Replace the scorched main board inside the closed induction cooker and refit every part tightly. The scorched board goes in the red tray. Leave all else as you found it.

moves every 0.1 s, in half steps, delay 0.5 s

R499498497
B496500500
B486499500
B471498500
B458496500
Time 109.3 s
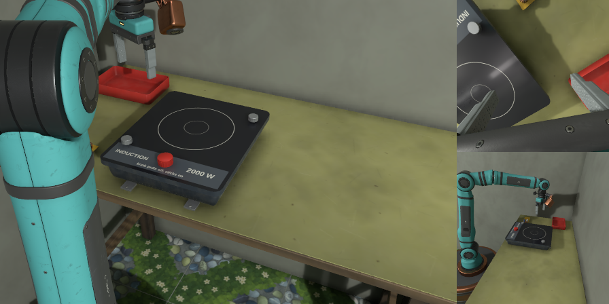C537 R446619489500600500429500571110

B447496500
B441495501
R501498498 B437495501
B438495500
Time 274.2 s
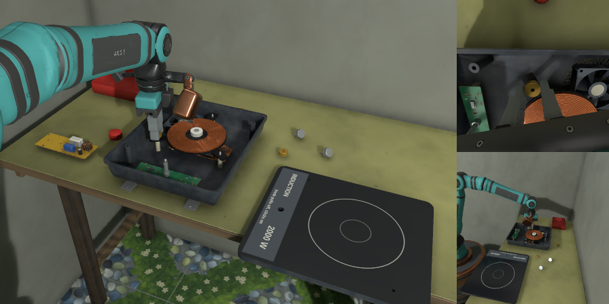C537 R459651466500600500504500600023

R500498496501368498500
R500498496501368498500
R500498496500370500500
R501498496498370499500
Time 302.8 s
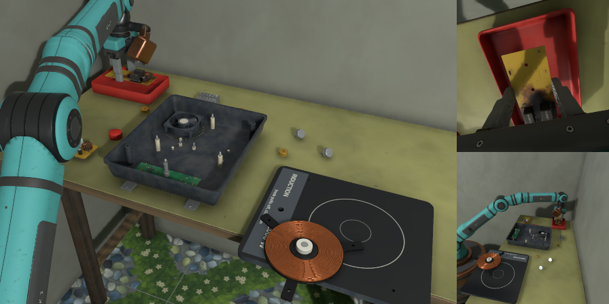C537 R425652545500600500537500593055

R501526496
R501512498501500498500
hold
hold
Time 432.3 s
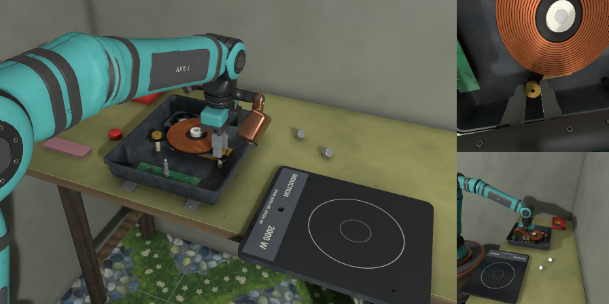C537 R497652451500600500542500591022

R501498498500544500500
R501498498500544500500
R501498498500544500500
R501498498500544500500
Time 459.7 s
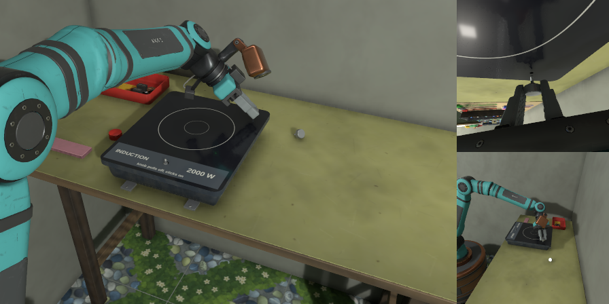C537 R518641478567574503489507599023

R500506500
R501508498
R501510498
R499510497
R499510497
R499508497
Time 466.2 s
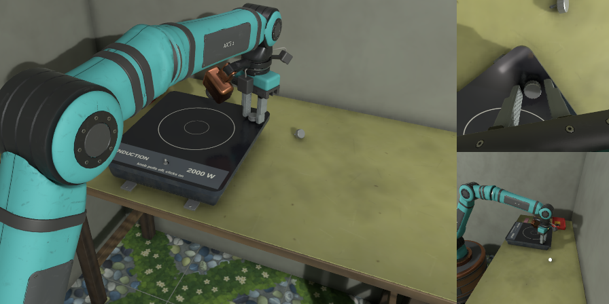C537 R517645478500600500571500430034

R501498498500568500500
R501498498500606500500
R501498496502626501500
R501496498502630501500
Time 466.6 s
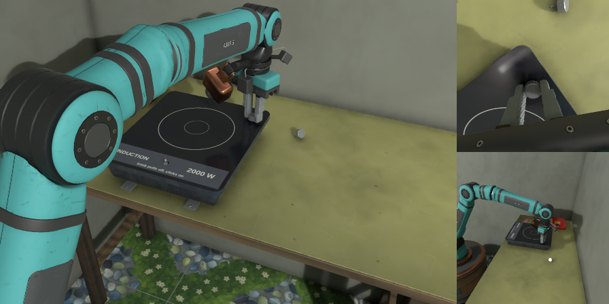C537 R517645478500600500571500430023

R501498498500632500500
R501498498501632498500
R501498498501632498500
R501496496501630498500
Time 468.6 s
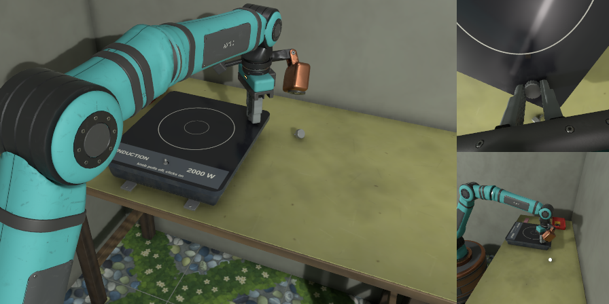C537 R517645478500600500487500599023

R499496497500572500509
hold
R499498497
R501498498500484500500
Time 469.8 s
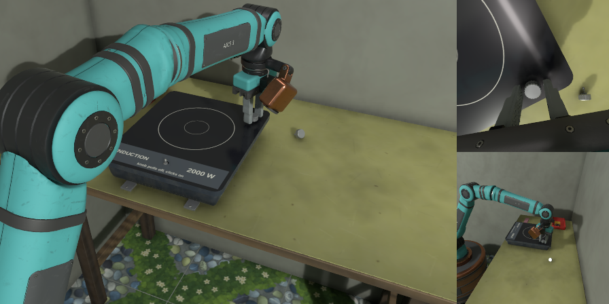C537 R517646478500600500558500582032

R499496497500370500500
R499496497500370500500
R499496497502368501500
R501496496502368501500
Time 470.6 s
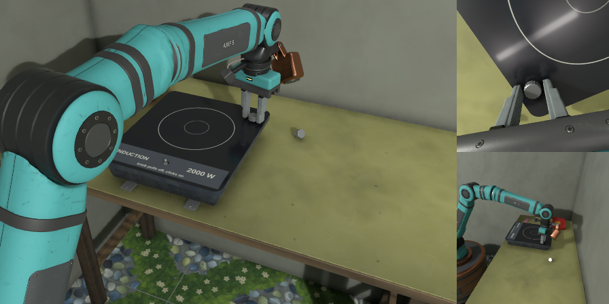C537 R517646478500600500410501544032

R499496497500368500500
R501496498500368500500
R501496498500368500500
R501496496499370502500
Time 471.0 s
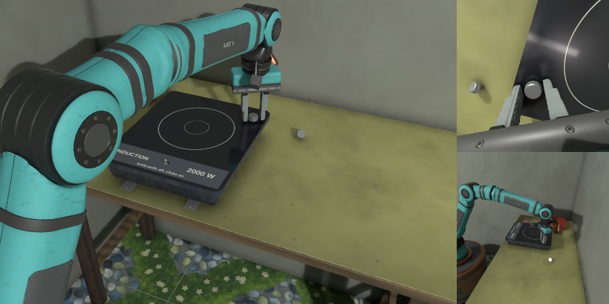C537 R517646478501600500407500464032

R501498496499370502500
R501498498500370500500
R499498497500368500500
R499496497500378500500
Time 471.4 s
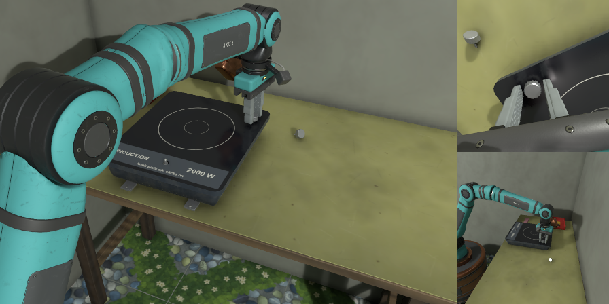C537 R517645478501600500462500407032

R499496497500418500500
R501496498500462500500
hold
hold
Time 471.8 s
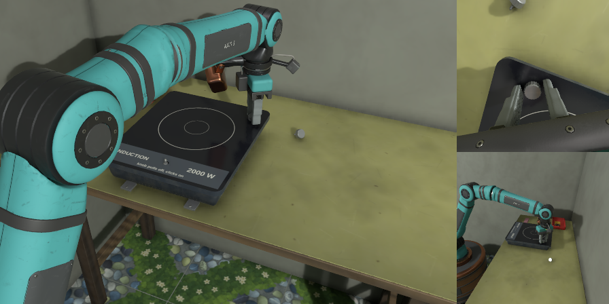C537 R517646478500600500541500409032

R499498497500500500468
hold
hold
hold
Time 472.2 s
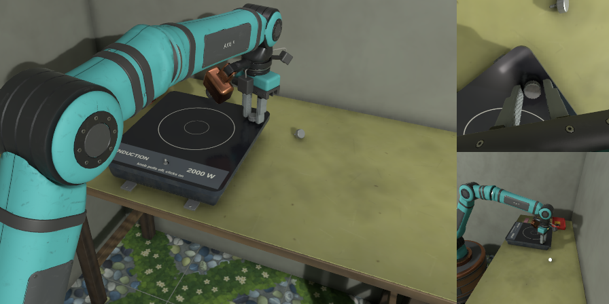C537 R517645478500600500571500430032

R500496496500502500500
R500496496500530500500
R500496496500572500500
R500498496500610500500
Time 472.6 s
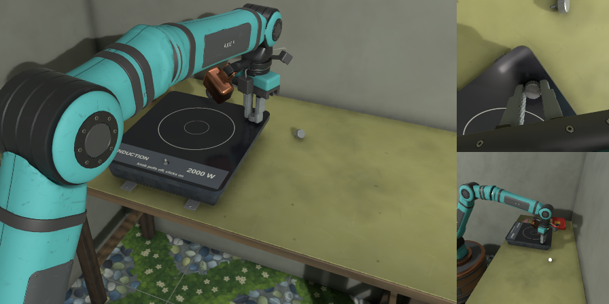C537 R517646478500600500571500430023

R499496497500628500500
R499496497500632500500
R499496497500632500500
R501498498500632500500
R501496496500632500500
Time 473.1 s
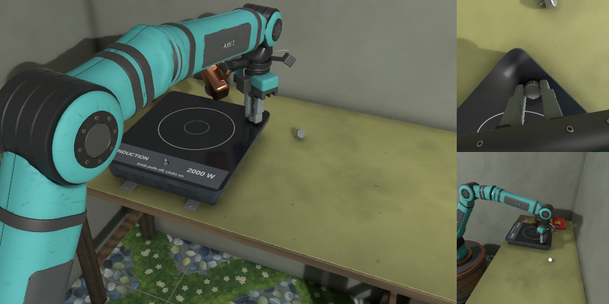C537 R517646478500600500543500410023

R501496498500632500500
R501496498500630500500
R499496497500630500500
R499496497500630500500
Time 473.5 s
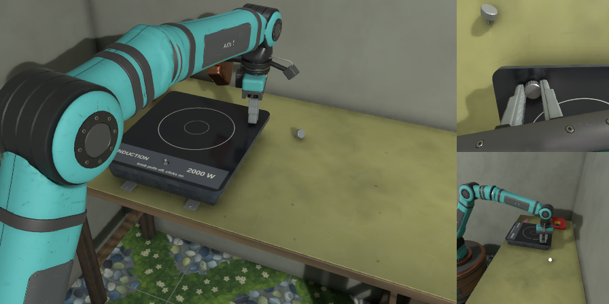C537 R517646478500600500463500407023

R499496497500632500500
R501496498500632500500
R501496498500632500500
R501496498500630500500
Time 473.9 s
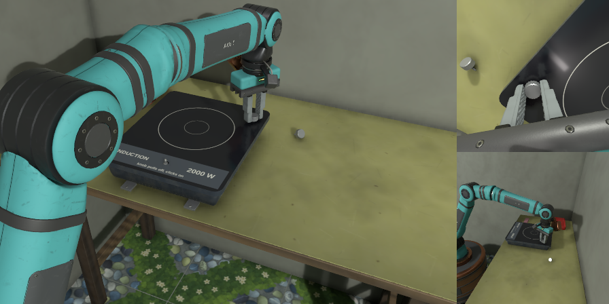C537 R517646478500600500407500463023

R501498498500630500500
R501498498500632500500
R501498498500632500500
R501496498500632500500
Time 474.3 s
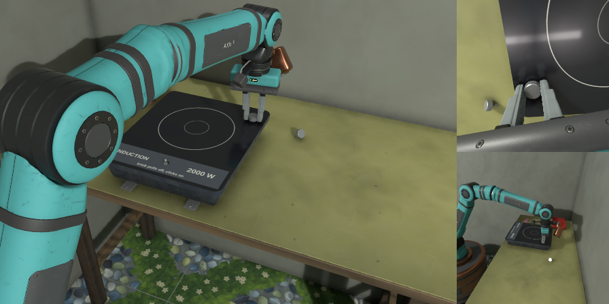C537 R517646478500600500410500543023

R501496498500630500500
R501498498500630500500
R501498496500630500500
R501496496500632500500
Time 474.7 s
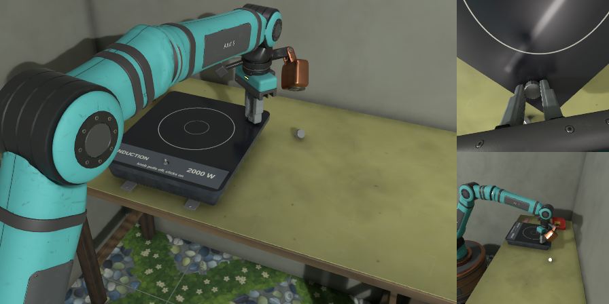C537 R517646478500600500470500595023

R501496496500612500510
R501496496500568500509
R499498497500528500500
R499498497
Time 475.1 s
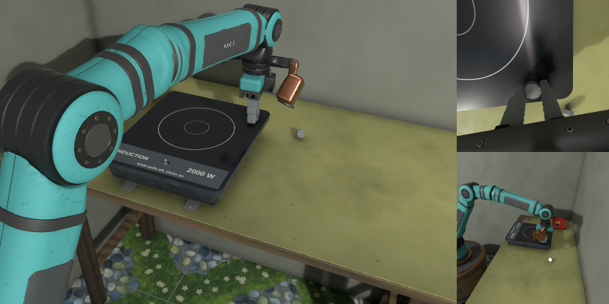C537 R517646478500600500548500588023

R499498497500480500500
R501496498500436500500
R501496498500396500500
R499498497500374500500
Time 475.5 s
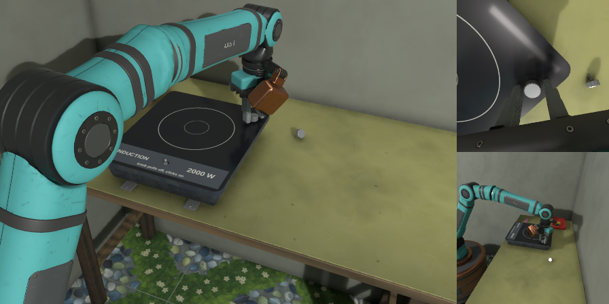C537 R517646478500600500584500554032

R499498497500370500500
R499496497500368500500
R501496498500368500500
R501496498500368500500
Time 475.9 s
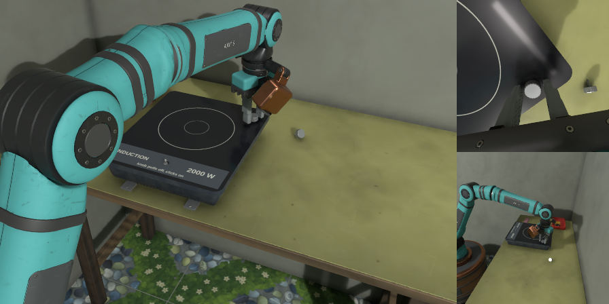C537 R517646478500600500571500570032

R499496497502370501500
R499496497502370501500
R500496496502370501500
R501498496500368500500
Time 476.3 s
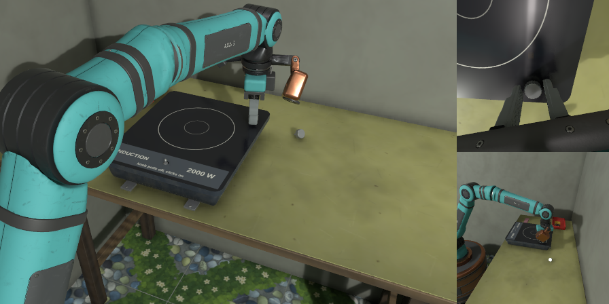C537 R517646478500600499488501599032

R501498498500368500500
R501498498502368501500
R499496497502370501500
R500496496502370501500
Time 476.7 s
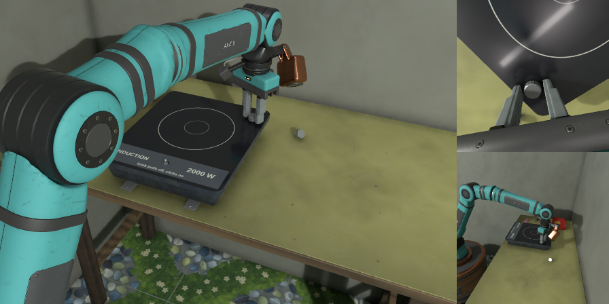C537 R517646478500600500426500567032

R499496497500370500500
R501498498500368500500
R501498498500368500500
R501496498500368500500
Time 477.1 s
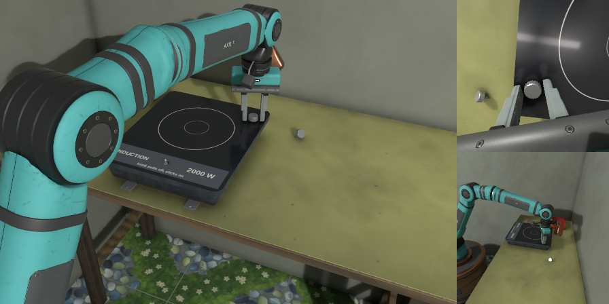C537 R517646478500600500400500492032

R499496497500370500500
R499496497500370500500
R501498498500370500500
R501498496500368500500
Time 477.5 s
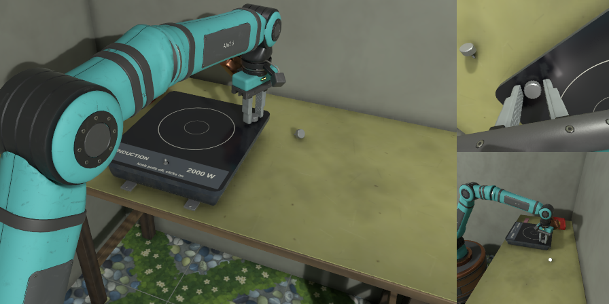C537 R517646478500600500446500416032

R501498498498382499500
R499496497498422499500
hold
hold
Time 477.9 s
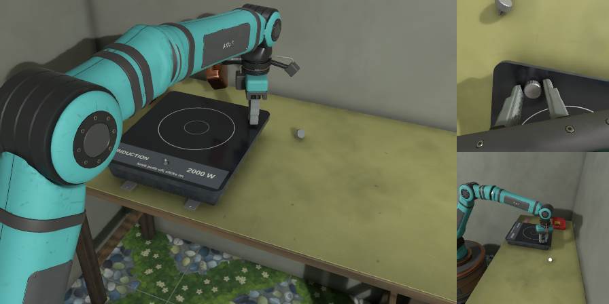C537 R517646478500600500514500401032

hold
R501498498500500500468
hold
hold
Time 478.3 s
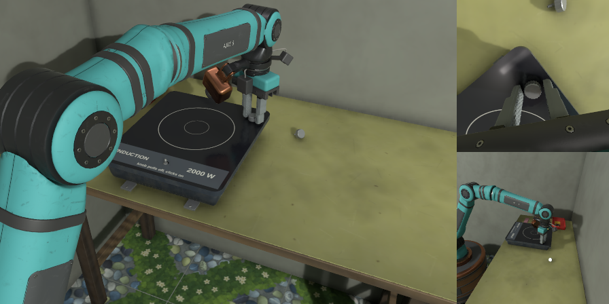C537 R517646478500600500571500430032

hold
R501498498500502500500
R501498498500534500500
R501498498502578501500
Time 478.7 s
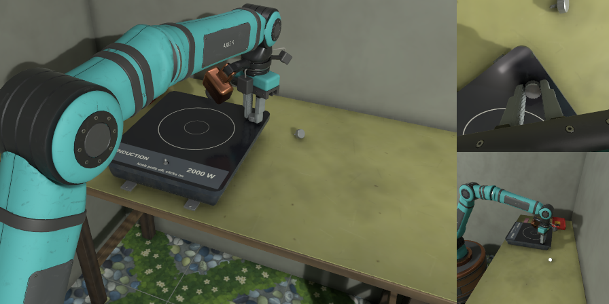C537 R517646478501600500571499430023

R501498498502614501500
R501498498502628501500
R501498498502630501500
R501498498502630501500
R501498498502630501500
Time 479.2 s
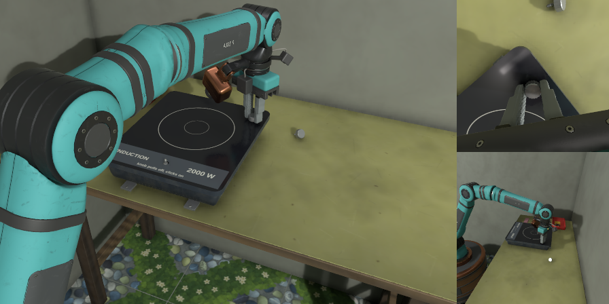C537 R517646478500600500557499418023

R501498498503632499500
R501498498503632499500
R501498498501632498500
R501498498501630498500
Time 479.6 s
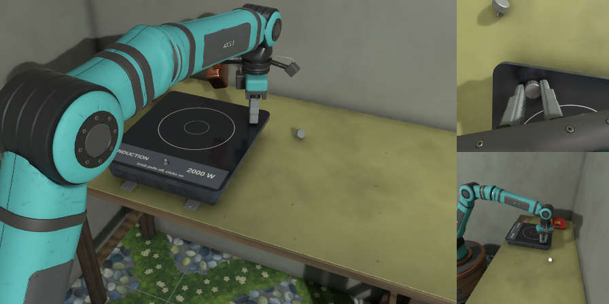C537 R517646478500600499480499402023

R501498498501630498500
R501498496501630498500
R501498496501632498500
R501498496501632498500
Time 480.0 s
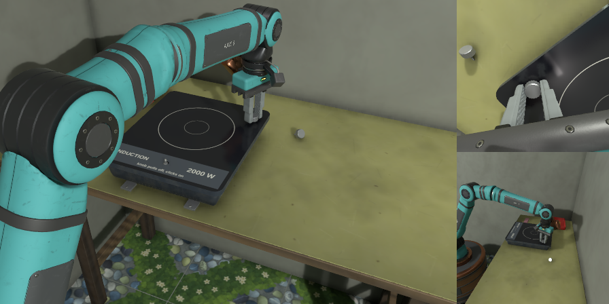C537 R517646478500600499421499439023

R501498498501632498500
R501498498501630498500
R501498498499630497500
R501498498498632499500
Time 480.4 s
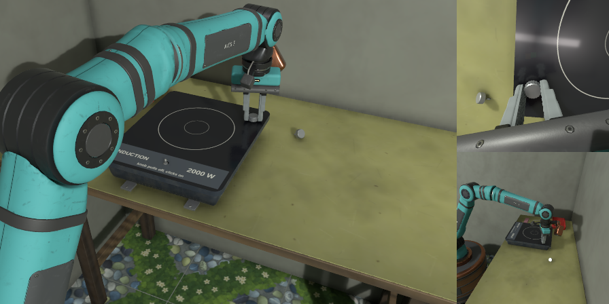C537 R517646478499600500401499515023

R501498498498632499500
R501498496498632499500
R501498496500630500500
R501498496500630500500
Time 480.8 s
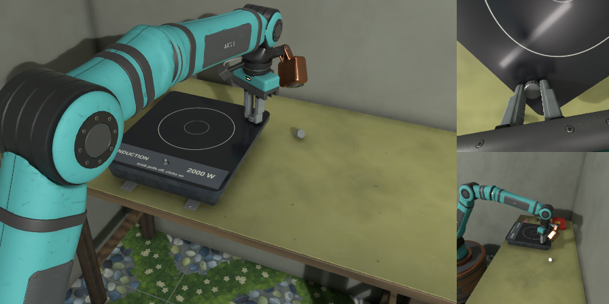C537 R517646478500600500444499583023

R501498498500632500500
R499498497500608500510
R499498497500564500509
hold
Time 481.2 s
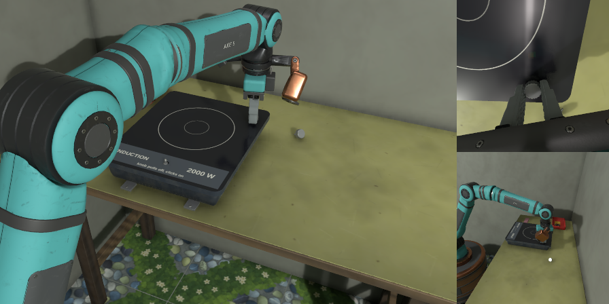C537 R517646478500600500532500595023

hold
R501496498500476500500
R501496498500432500500
R501496498500392500500
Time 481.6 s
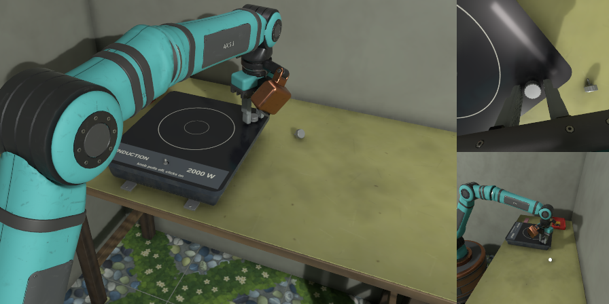C537 R517646478500600500584500555032

R500496496500374500500
R500496496500370500500
R499496497500368500500
R501498498500368500500
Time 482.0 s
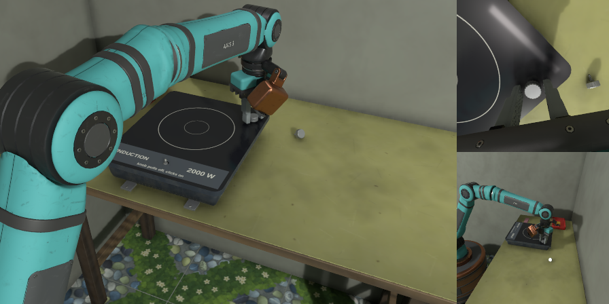C537 R517646478500600500576500565032

R501498498500368500500
R501498498500370500500
R499496497500370500500
R499496497502368501500
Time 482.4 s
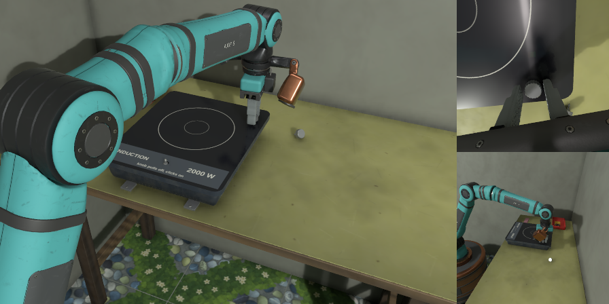C537 R517646478500600500517500599032

R499496497502368501500
R501496496502368501500
R501496498500370500500
R501496498500370500500
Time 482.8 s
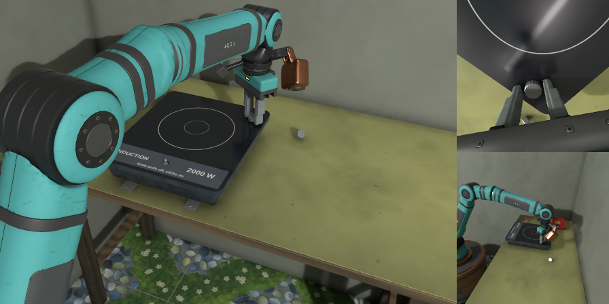C537 R517646478500600499440501580032

R499498497500370500500
R500498496502368501500
R500496496500368500500
R501496498500368500500
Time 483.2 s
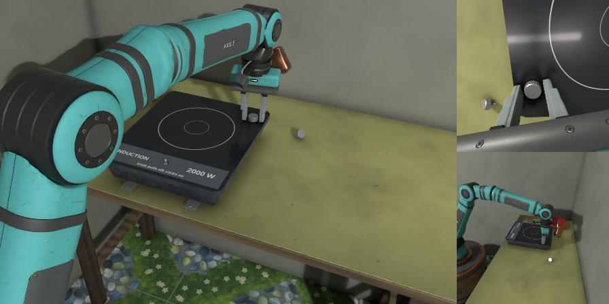C537 R517646478500600500401500510032

R501498498500370500500
R501498498499370502500
R501498496499370502500
R499496497500368500500
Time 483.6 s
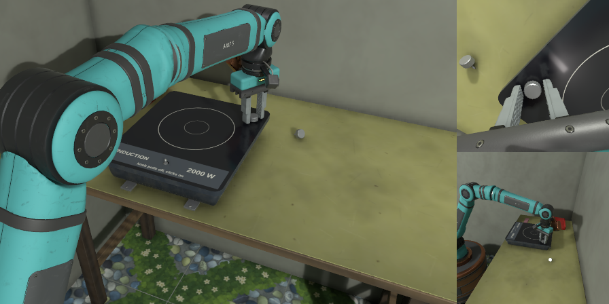C537 R517646478500600500432500427032

R499498497500368500500
R499496497500386500500
R501498498498428499500
hold
